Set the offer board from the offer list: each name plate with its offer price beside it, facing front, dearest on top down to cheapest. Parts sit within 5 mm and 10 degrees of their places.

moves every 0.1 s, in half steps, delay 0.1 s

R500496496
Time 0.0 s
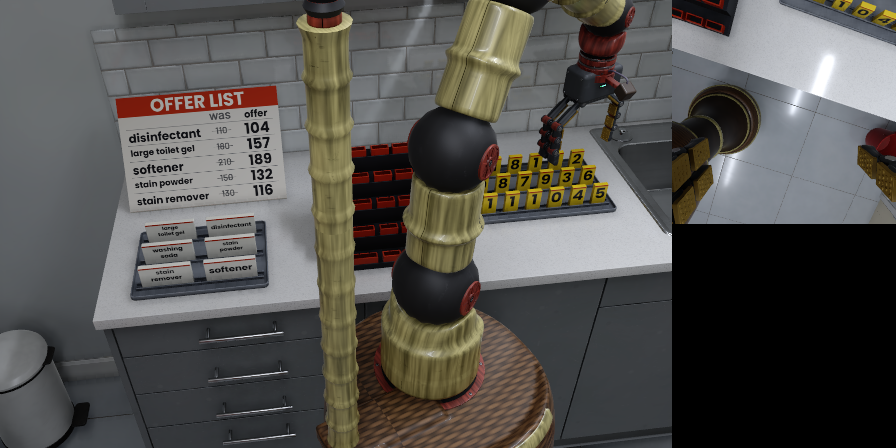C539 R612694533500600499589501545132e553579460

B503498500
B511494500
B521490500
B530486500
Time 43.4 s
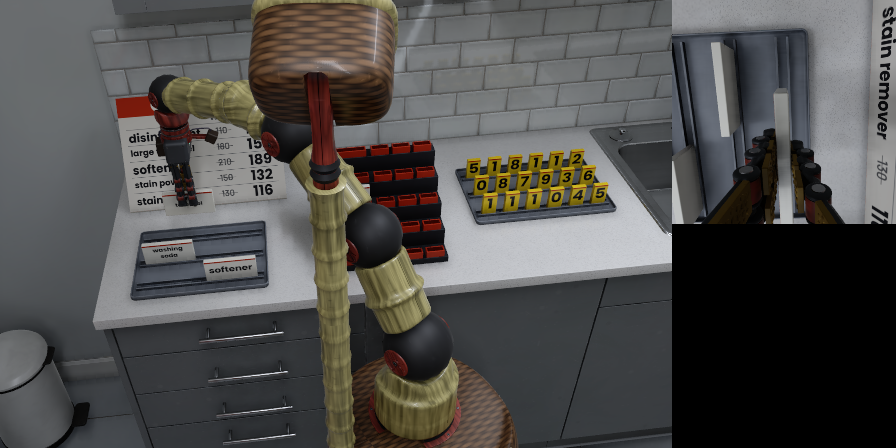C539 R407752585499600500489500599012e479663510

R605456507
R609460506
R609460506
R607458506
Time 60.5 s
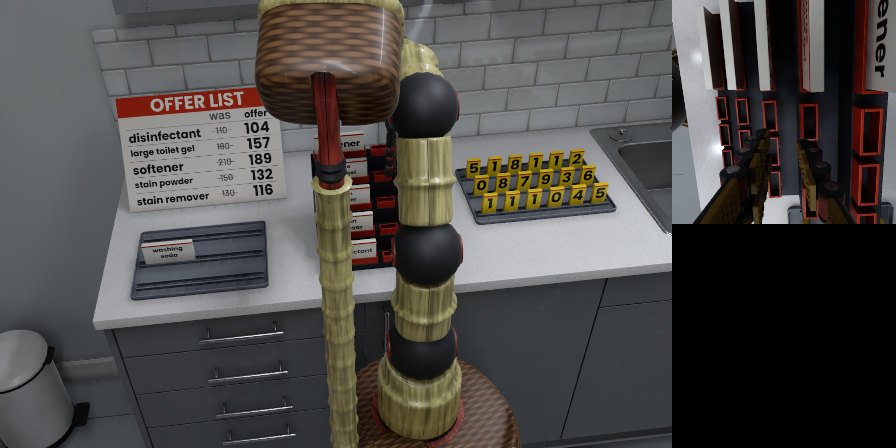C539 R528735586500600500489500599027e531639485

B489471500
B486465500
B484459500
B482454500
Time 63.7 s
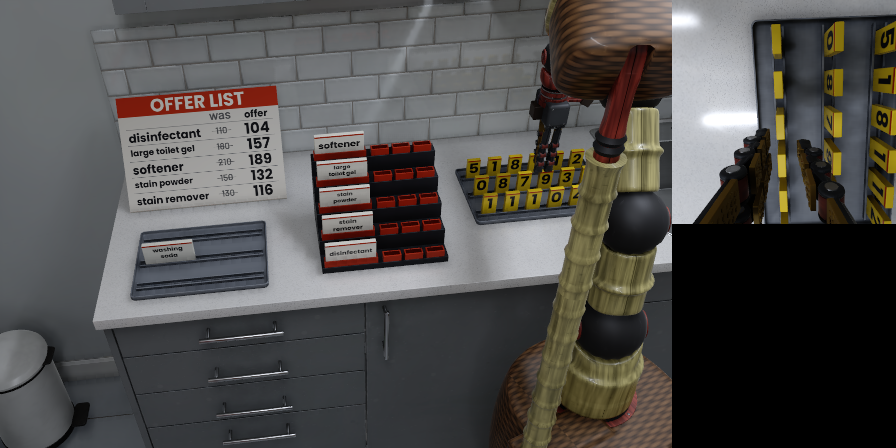C539 R620752607499600499488501599027e619645508

R500536496
R500522498
R500506498
hold
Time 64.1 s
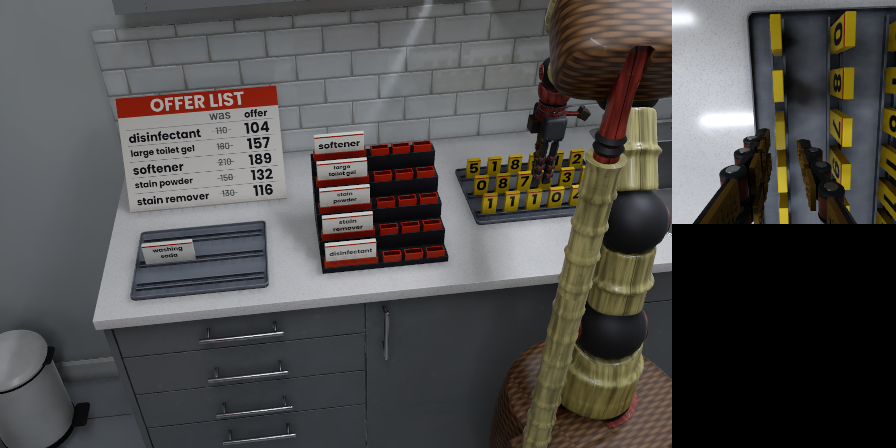C539 R620759607499600500488500599027e619646511

hold
R497504494
R495514492
R495526492
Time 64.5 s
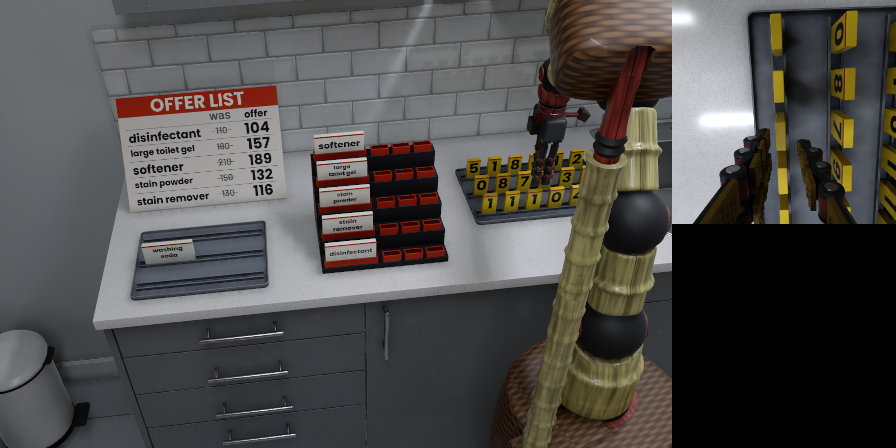C539 R620760606499600500488500599027e619646511

R495536494
R497542494
R500540496
R500534498
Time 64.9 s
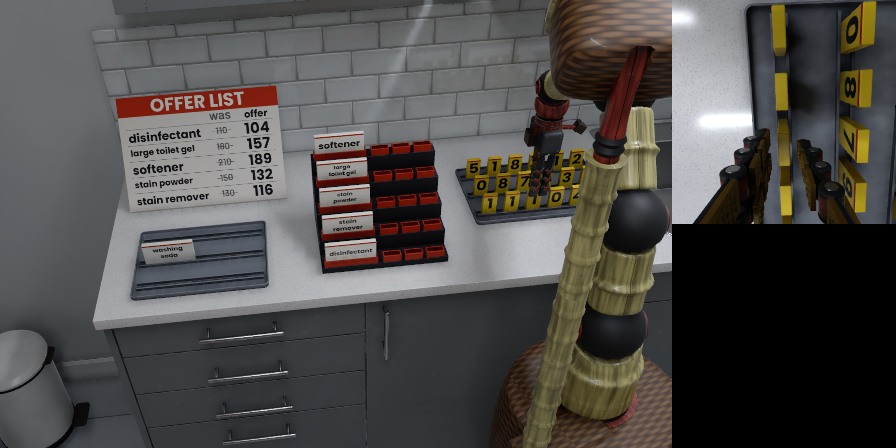C539 R619769606500600500488500599027e619648513

R500528498
R500518496
R500508496
R500502498
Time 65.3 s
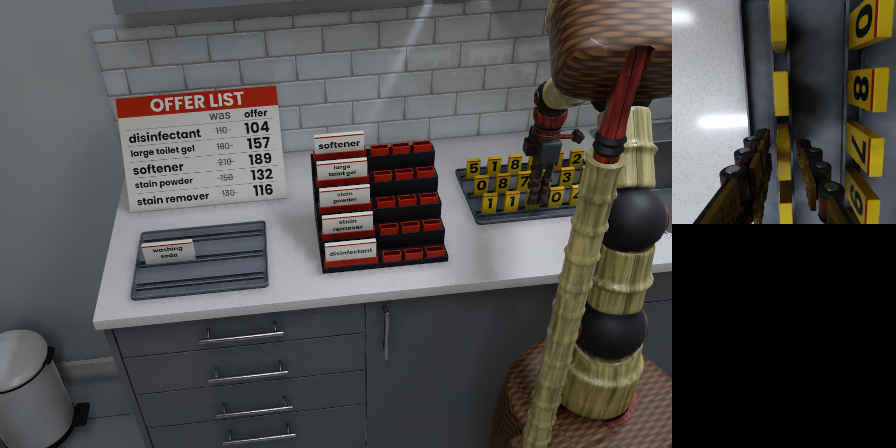C539 R620774606499600500488500599027e619650516

hold
hold
R498496496500500498474
hold
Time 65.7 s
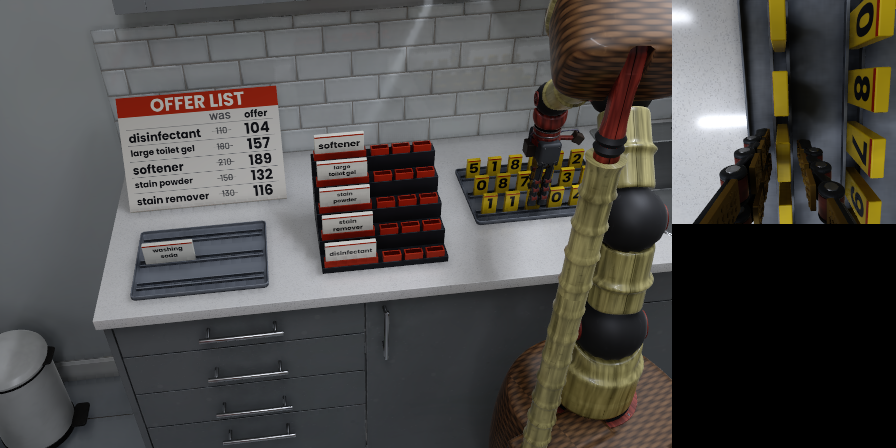C539 R620775606500600500488500599027e619650516

hold
R500496498
hold
hold
hold
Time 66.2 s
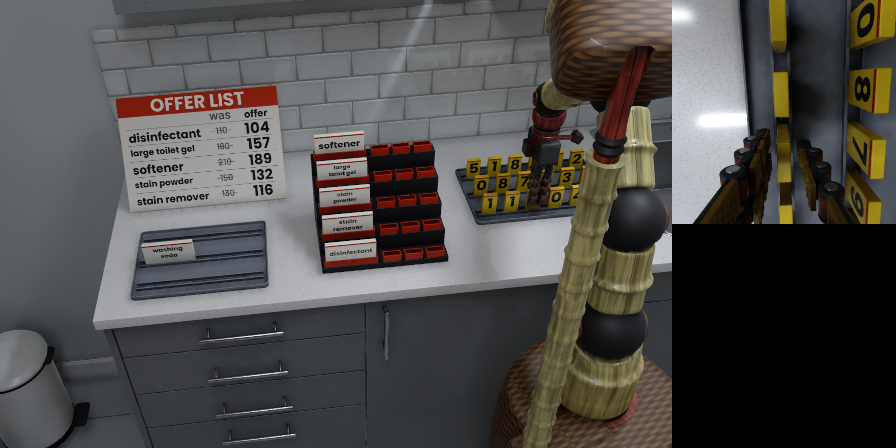C539 R619775606500600500488500599026e619650516

hold
hold
hold
hold
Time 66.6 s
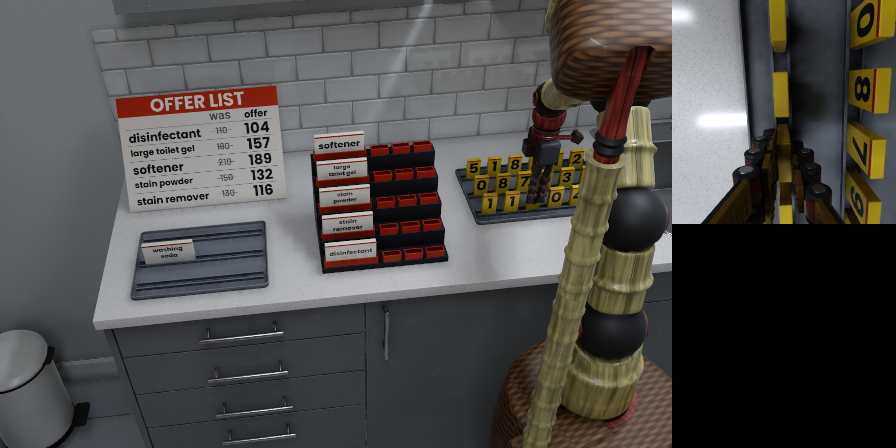C539 R619775606500600500488500599012e619650516

hold
hold
R500486496
R500474496
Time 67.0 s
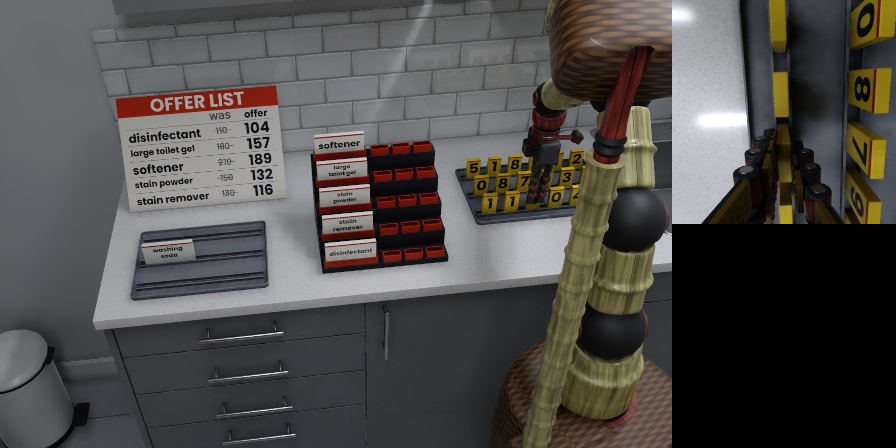C539 R619775606500600500488500599011e619650516

R498450496
R495430494
R483412488
R468406475
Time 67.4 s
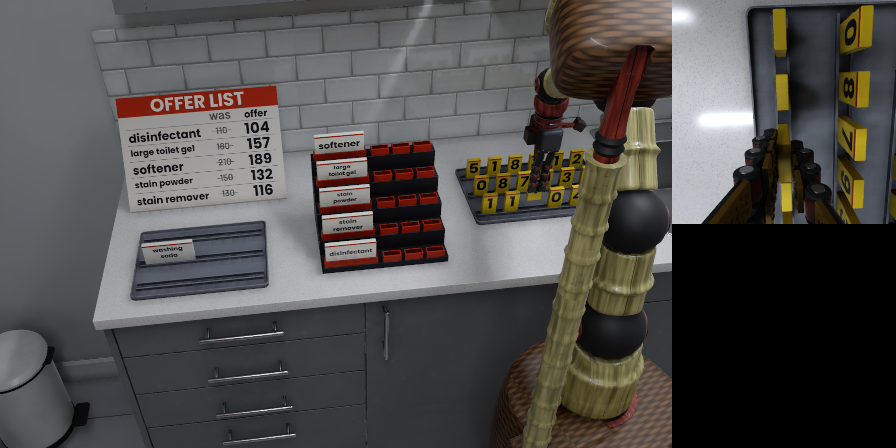C539 R619764605500600500488500599011e619647512

R446416461
R427434449
R414456442
R408468438498500502500
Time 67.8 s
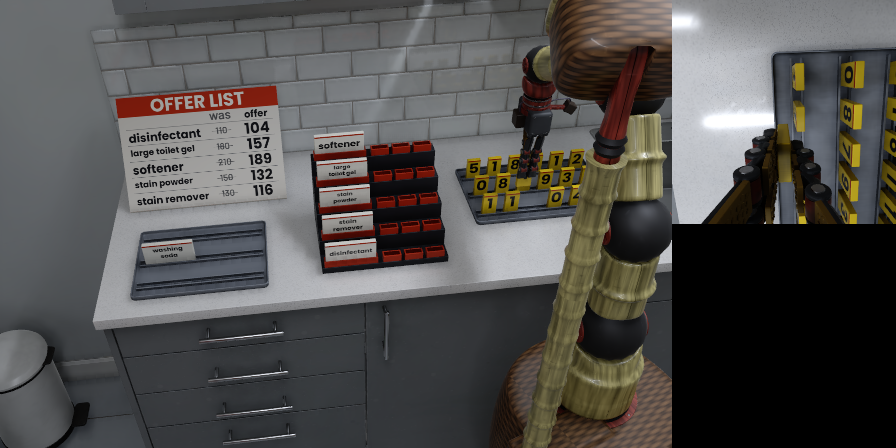C539 R607748597501600501489499599011e616642500

R406482436
R404488439
R404496439
R404498441
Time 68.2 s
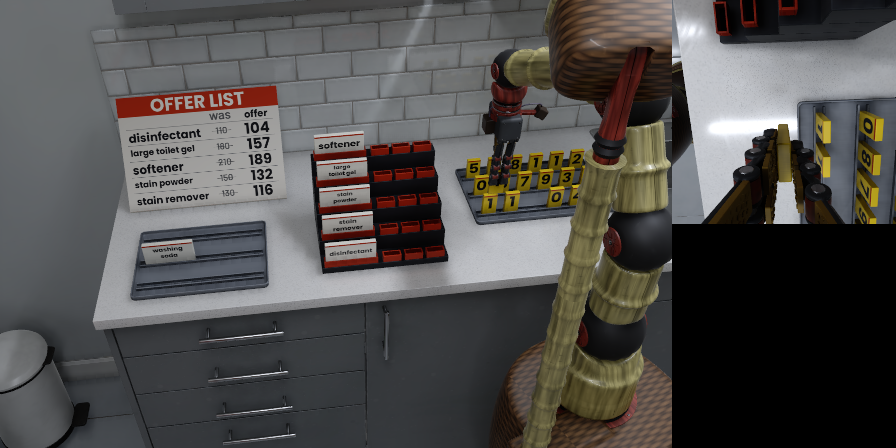C539 R586745584501600501489499599011e613639490

R402498441
R402498443
R402500445
R401500447
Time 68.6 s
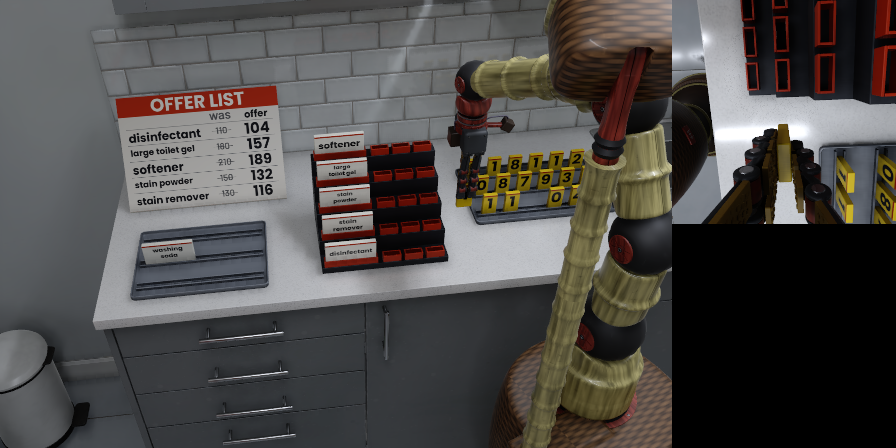C539 R566745572501600501489499599011e610639484

R399504451
R399510453
R402522459
R406530464
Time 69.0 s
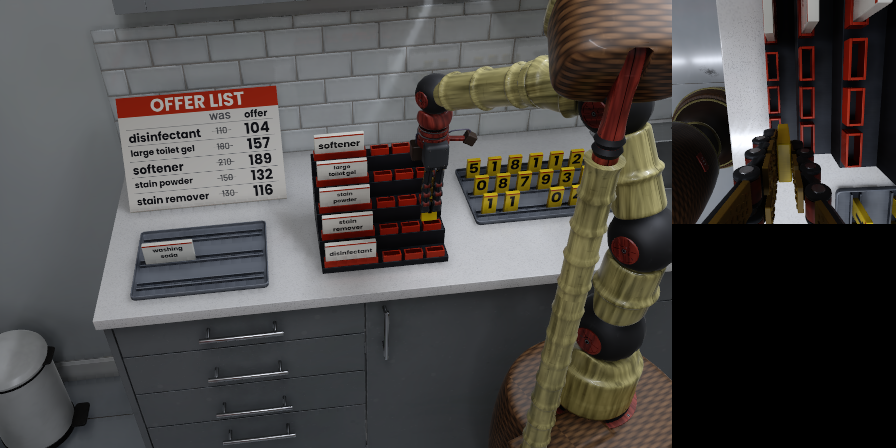C539 R544747562502600501488499599011e605639484

R419538473
R434542482
R457544490
R473540494
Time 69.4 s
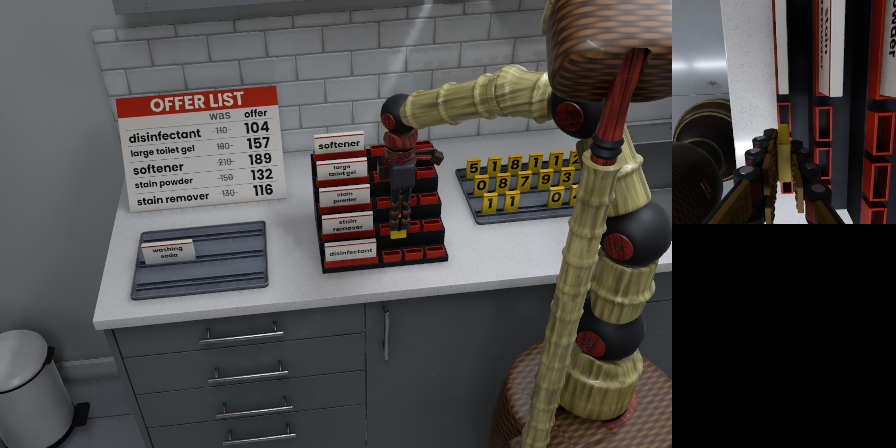C539 R528755558501600500488500599011e596642489

R490530497500502504500
R498518498
hold
hold
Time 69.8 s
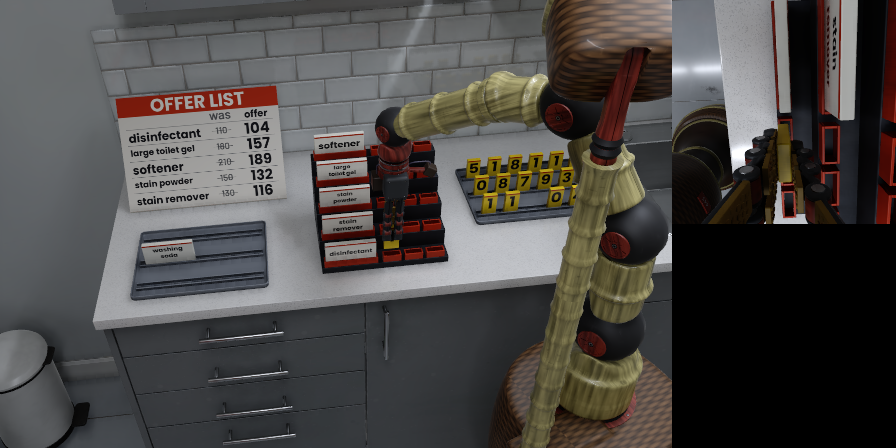C539 R525761557500600500489500599011e593644491

hold
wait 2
R504498500
R506498501
hold
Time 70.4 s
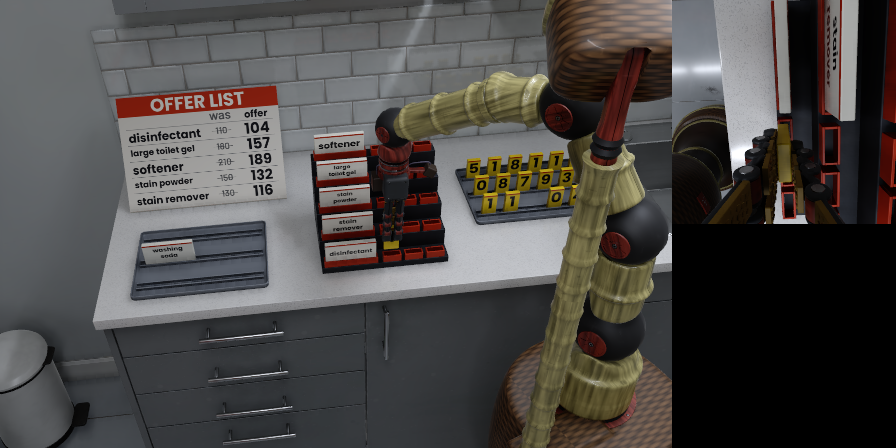C539 R525761557500600501489499599011e592644491

hold
hold
R504506500500500498500
R504516502
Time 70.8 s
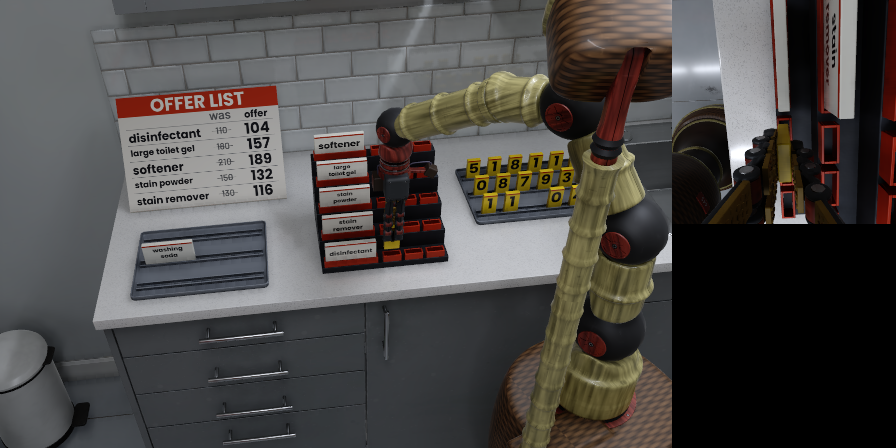C539 R525762558500600501489499599011e593644491

R504522502
R502520502
R504518500
R504516498
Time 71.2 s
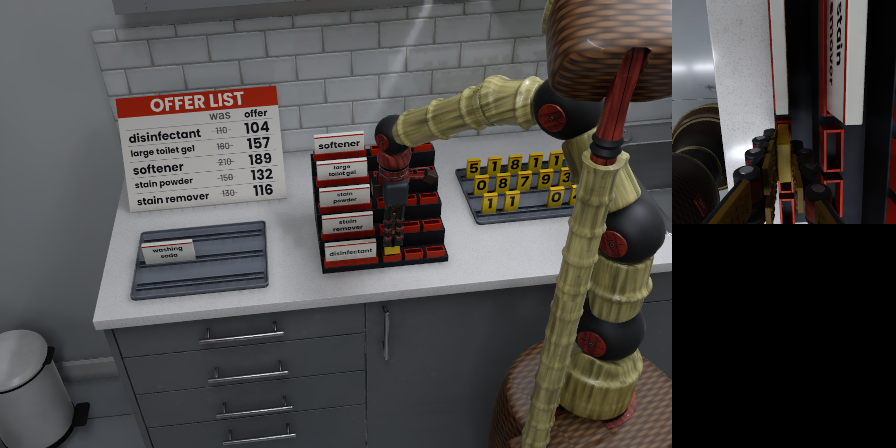C539 R526767558501600500489500599011e591645493

R502516498
R502516498
hold
hold
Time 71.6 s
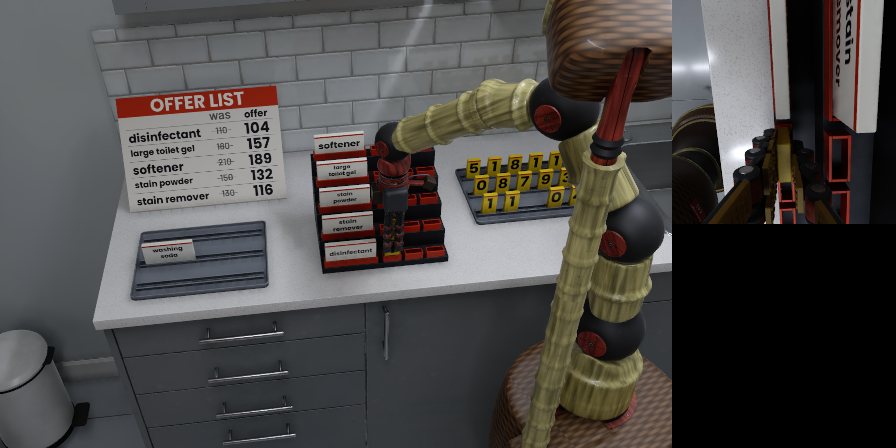C539 R526771558501600500489500599011e589646495

hold
R504498500
hold
hold
R502498500500500500515
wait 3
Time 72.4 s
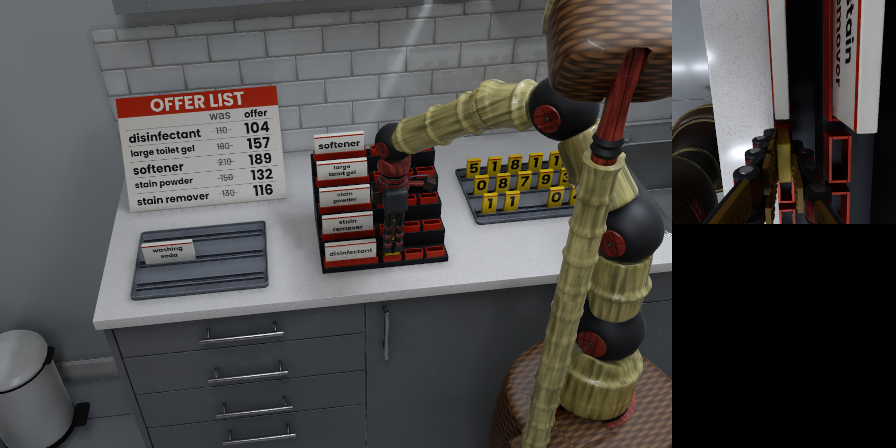C539 R526771558501600500489500599011e589646495

hold
hold
hold
hold
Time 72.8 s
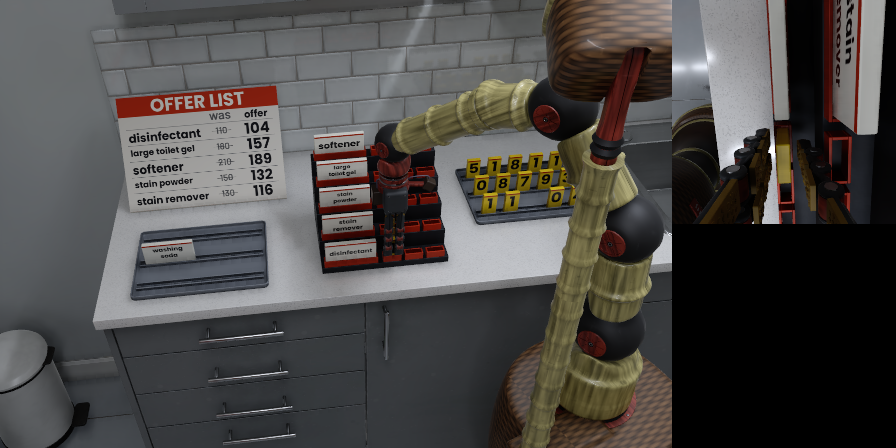C539 R526771558501600500489500599026e589646495

R504490498
R504482498
R504464500
R504444500
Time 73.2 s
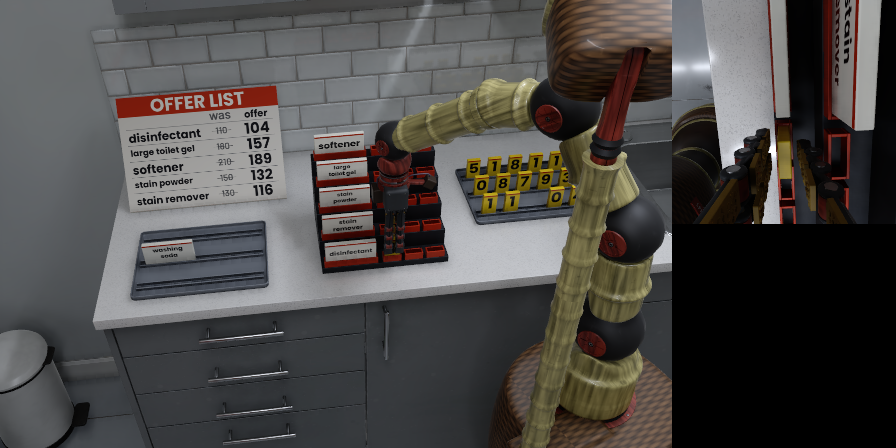C539 R526769558501600500489500599026e590646494

R516424503
R539416504
R564422514
R585438524
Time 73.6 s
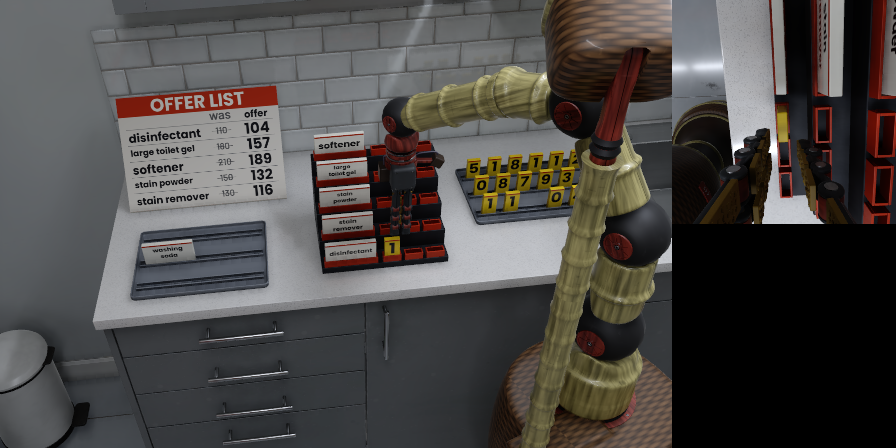C539 R531754559500600501489499599026e596642489

R596458537
R597476547
R592486560
R589494568
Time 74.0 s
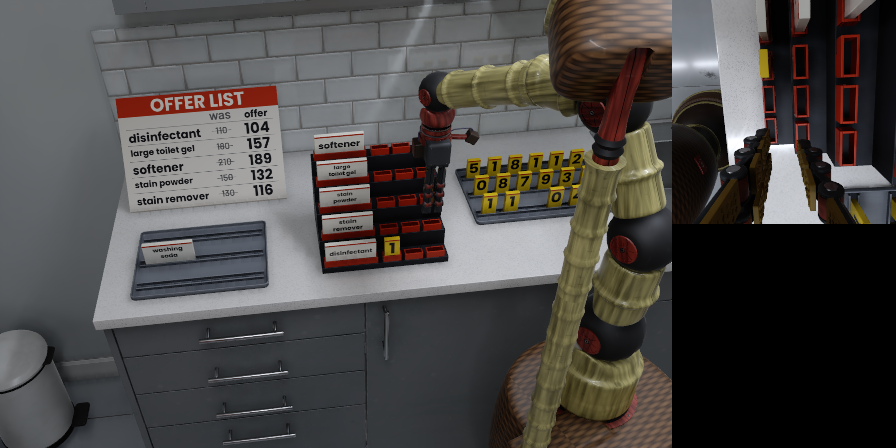C539 R550746567500600500489500599026e605640486

R585498574
R580502579
R574502586
R569504590
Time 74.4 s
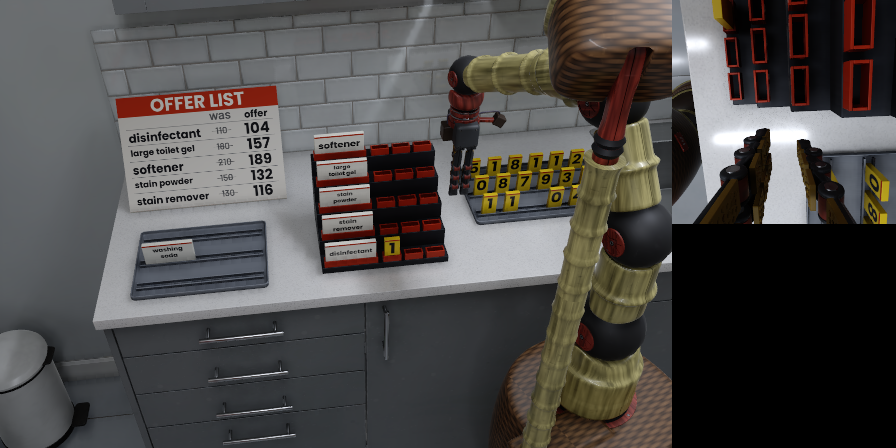C539 R566746583500600499489501599026e607640492

R565506592502498500500
R561512593
R555518593
R549528592
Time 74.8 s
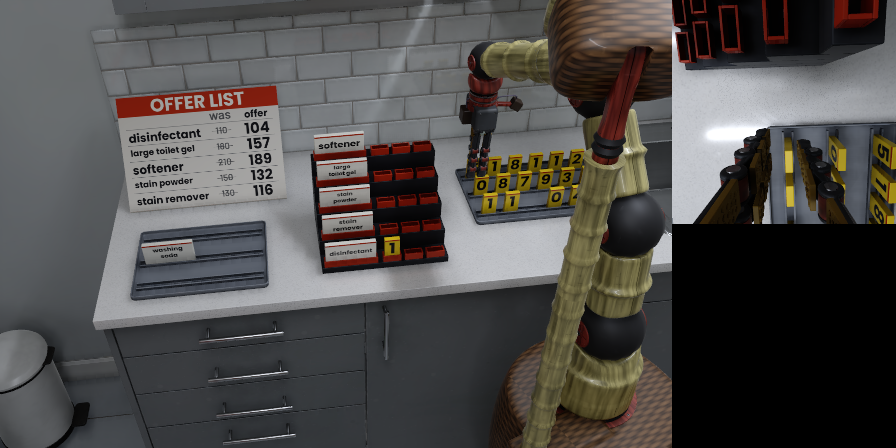C539 R579748603499600499488501599026e607644505

R542538583
R532544567
R523546548
R515544531
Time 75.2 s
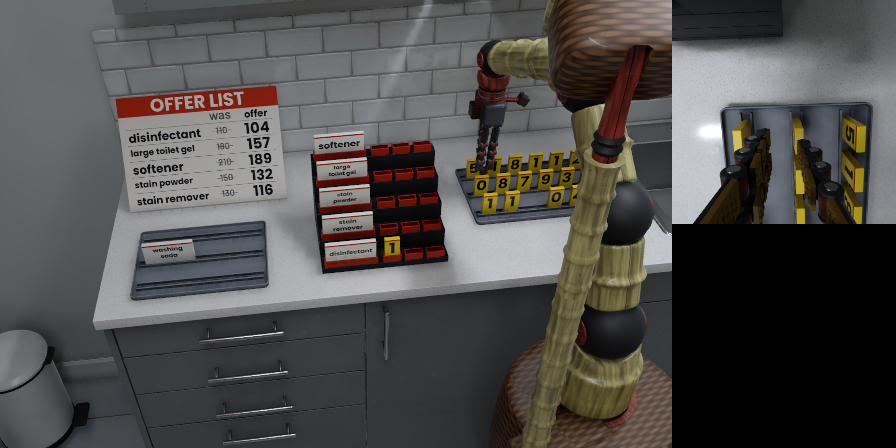C539 R587756619499600499488501599026e607651520

R510536517
R503522506
R500510500
hold
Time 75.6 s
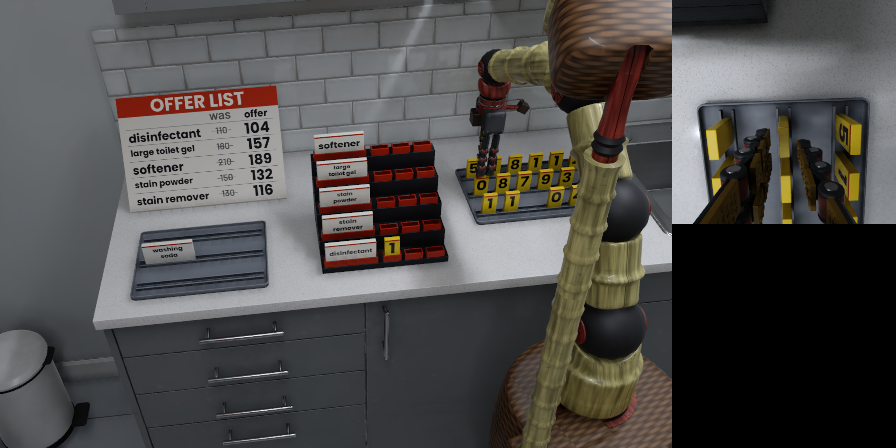C539 R589763623500600500488500599026e607655526

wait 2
R500498498
hold
R498498496
hold
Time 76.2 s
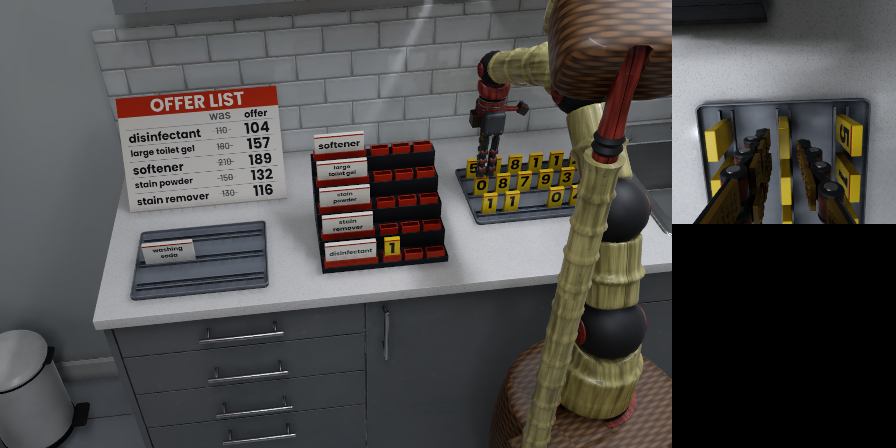C539 R589763622500600500488500599026e607655526

hold
hold
R502504498500502500500
R502514500
R502528500500502500500
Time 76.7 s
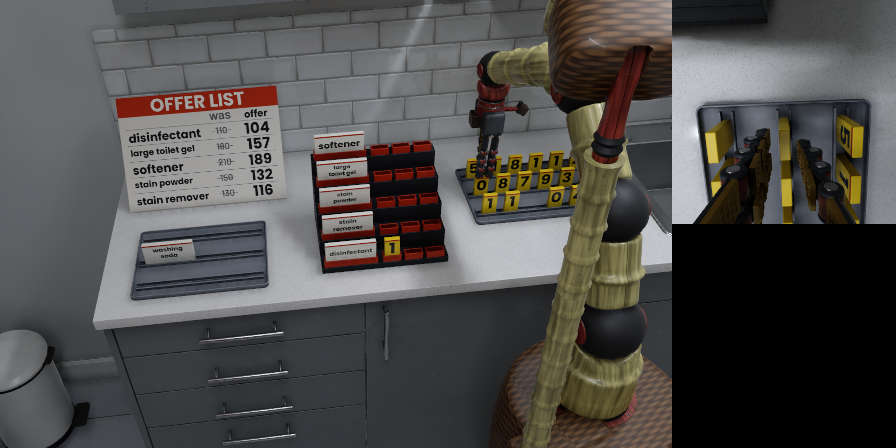C539 R588764622500600500489500599026e607655526

R502536500
R502538498
R502530498
R502518498
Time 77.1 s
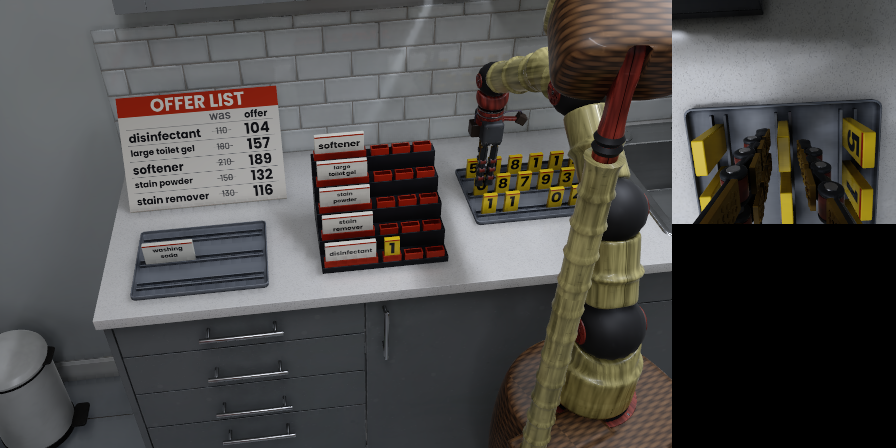C539 R589772623500600500490500599026e607658529

R500508498
R500502496
hold
hold
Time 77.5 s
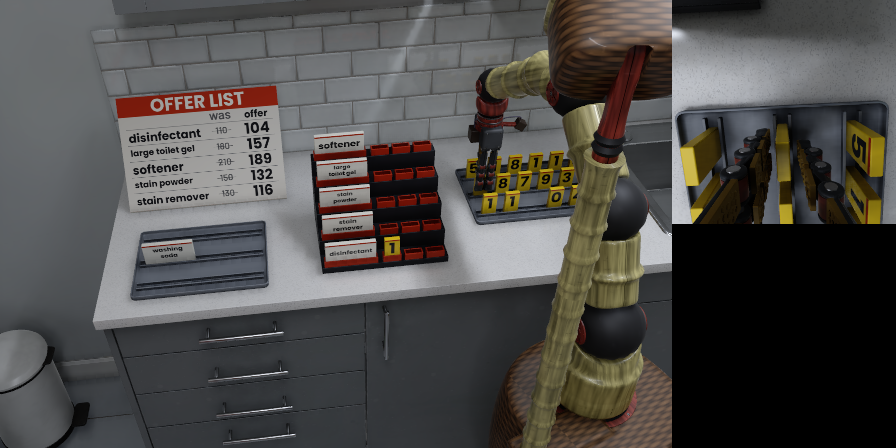C539 R589775623500600500490500599026e606658530

R500496498500500500474
hold
hold
hold
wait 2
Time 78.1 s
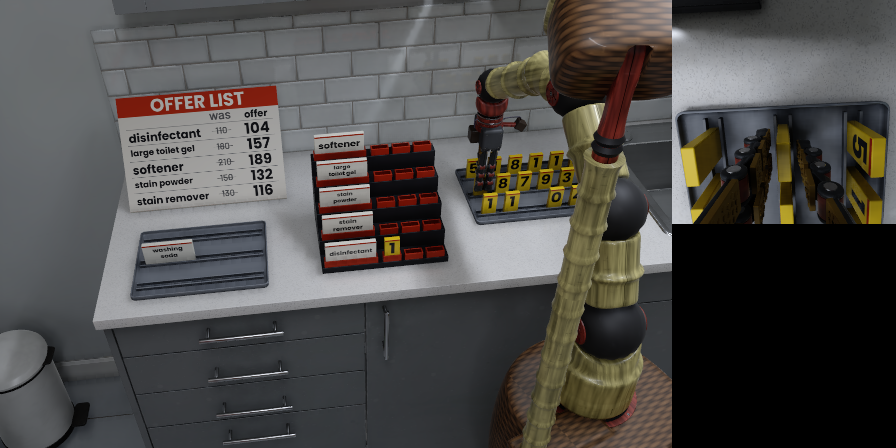C539 R589775623500600500490500599024e606658530

hold
hold
hold
hold
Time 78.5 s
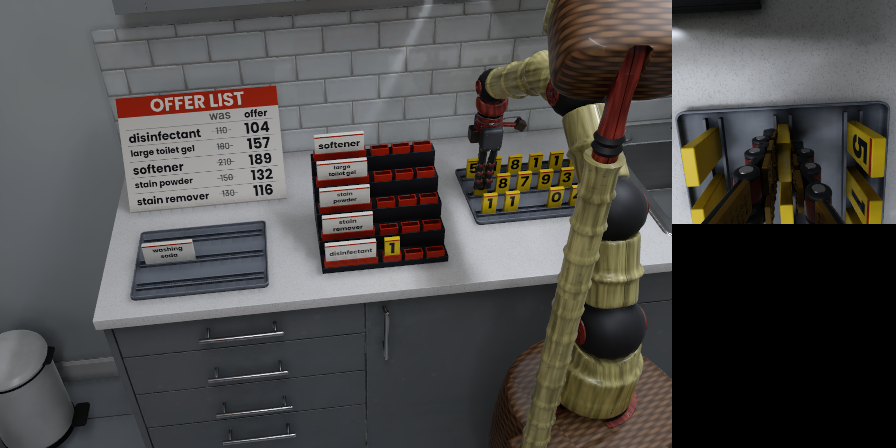C539 R589775623500600500490500599012e606658530

hold
R500488498
R500474498
R499452494
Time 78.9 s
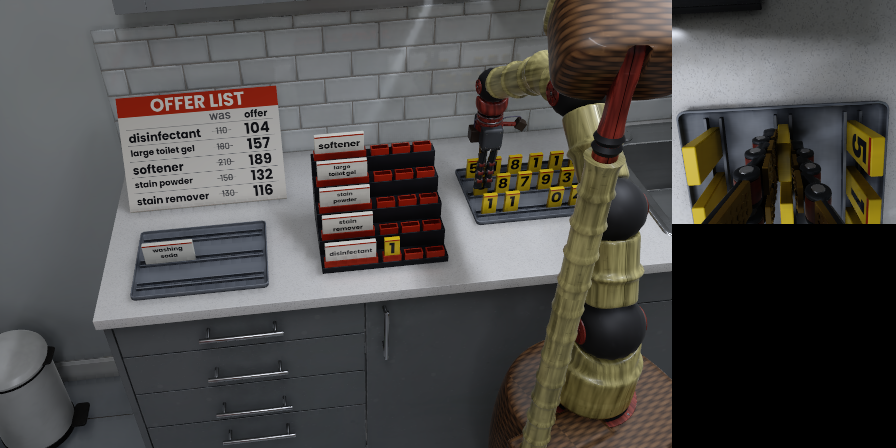C539 R589774623500600500490500599011e606658529

R497434486
R487420465
R476420440
R467428423
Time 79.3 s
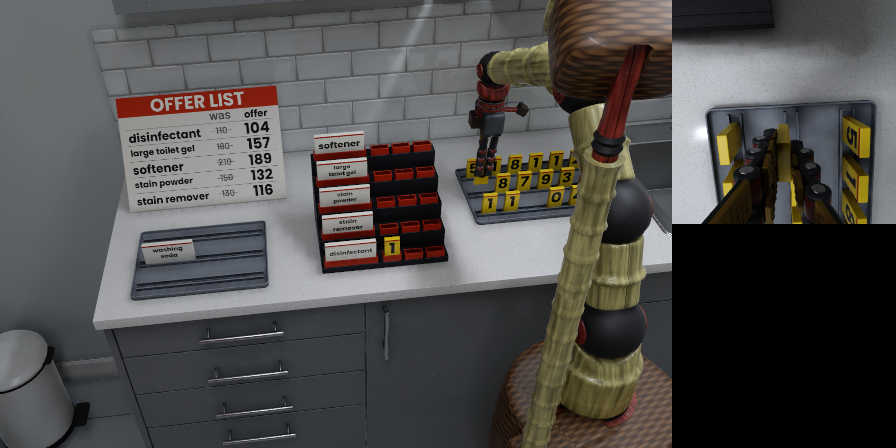C539 R587760618500600500490500599011e607653523

R462438413
R457450408
R453460404498500500500
R449472402
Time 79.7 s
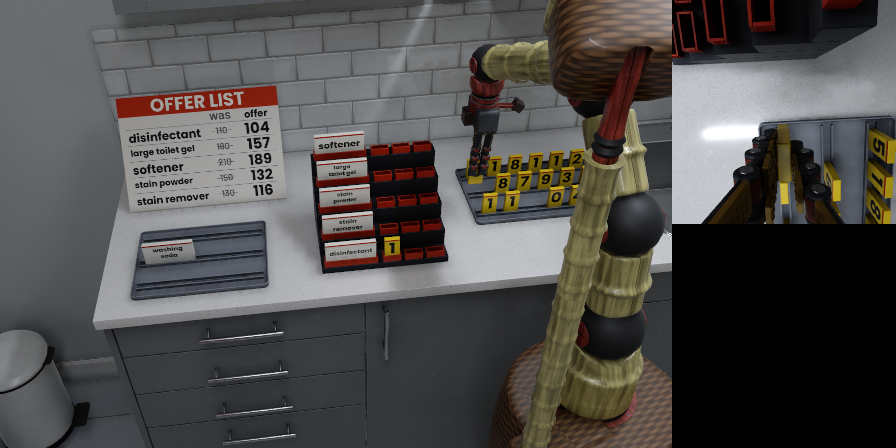C539 R579748600500600501490499599011e607645506

R445478405
R441484405
R437490407498498500500
R432500412
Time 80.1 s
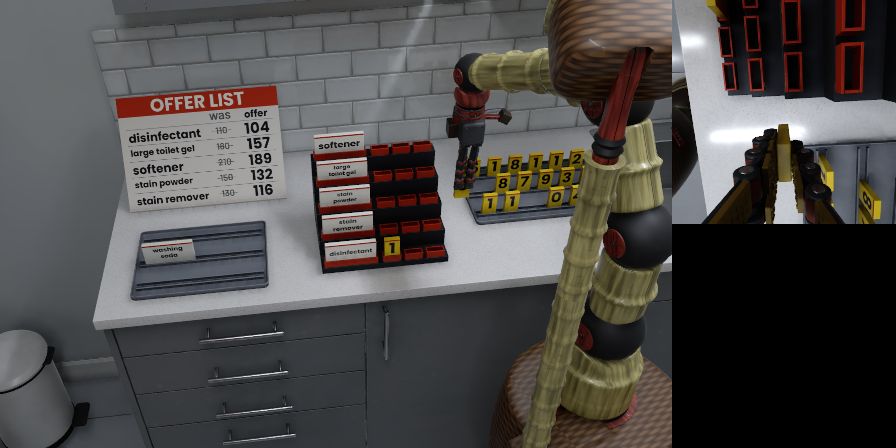C539 R566744580501600501490499599011e608640491

R428510418
R423524431
R422536443
R430544458
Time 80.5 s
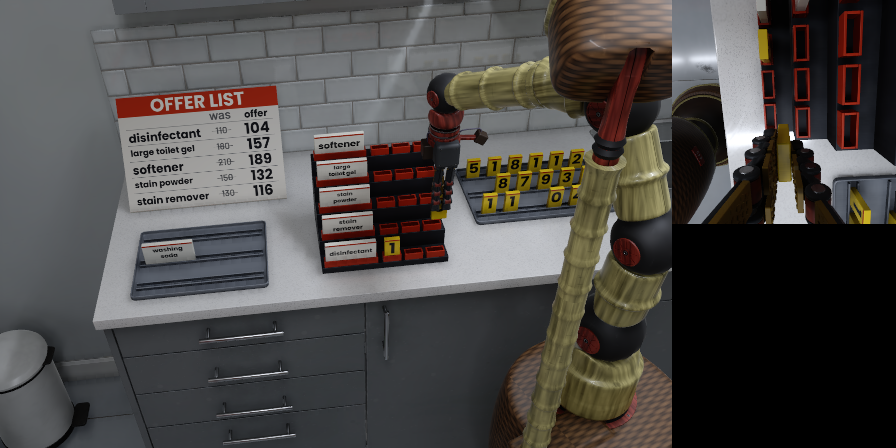C539 R551748564502600501489499599011e607639484

R441546473
R461544486
R475540492
R490530497
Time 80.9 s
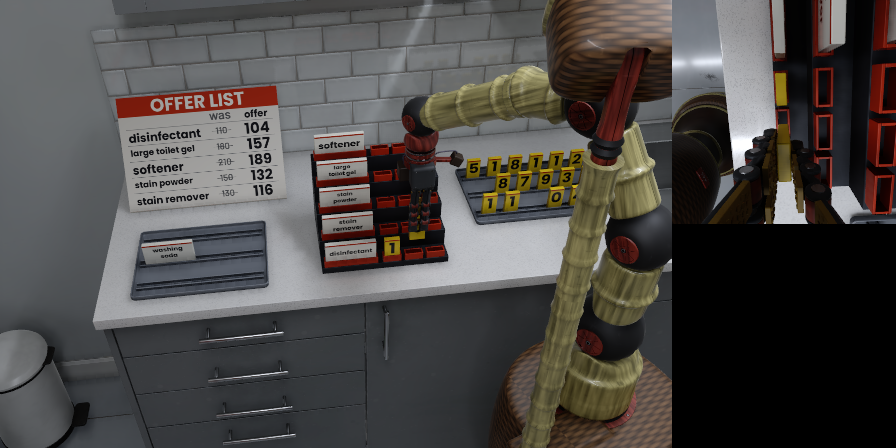C539 R539757559501600501489500599011e601641487

R498518498
R502506500
hold
hold
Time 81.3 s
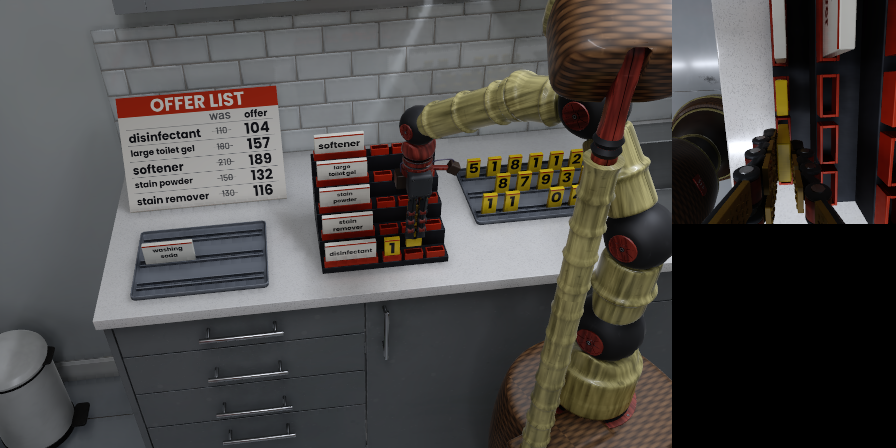C539 R538761559501600501489499599011e599642489

hold
hold
hold
R504496500
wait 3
R504506498
R504516498
R504520500
